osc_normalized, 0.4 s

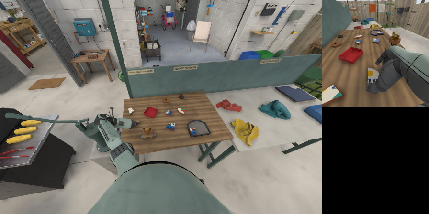R 658 208 53, 54 -23 -81, -39 -92 0, 53, tips 19 7 148, 19 105 150, 8 52 89, -14 48 80. Base. Camera 109 -5 842, 67 -5 -74, -7 -100 0

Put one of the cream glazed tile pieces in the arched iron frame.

[0.003, 0.007, -0.097, -0.001, -0.002, -0.014, 0.08, 0.000, 0.000, 0.000, 0.000, 0.000, 0.000, 0.000, 0.000, 0.000, 0.000, 0.000, 0.000, 0.000, 0.000, 0.000]
